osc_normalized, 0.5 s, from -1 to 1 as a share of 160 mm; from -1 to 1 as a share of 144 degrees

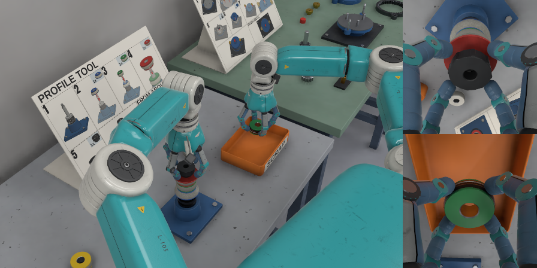R 495 -374 87, 0 0 -100, -85 53 0, 43, tips 0 -28 122, 27 0 122, 0 28 122, -29 0 122. L 459 -69 166, -1 0 -100, -16 99 0, 49, tips 0 31 123, 30 0 123, 0 -31 123, -31 0 123. Base. Camera -130 463 950, 54 -53 -65, -70 -71 0

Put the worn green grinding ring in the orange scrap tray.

[0.000, 0.000, 0.000, 0.000, 0.000, 0.000, 0.56, 0.000, 0.000, 0.000, 0.000, 0.000, 0.000, 0.000, 0.000, 0.000, 0.000, 0.000, 0.000, 0.002, 0.003, -0.004, 0.000, 0.000, 0.000, 0.42, 0.000, -0.029, -0.001, -0.036, 0.000, 0.001, 0.000, 0.032, 0.000, 0.037, 0.000, 0.001, 0.000, 0.000, 0.000]
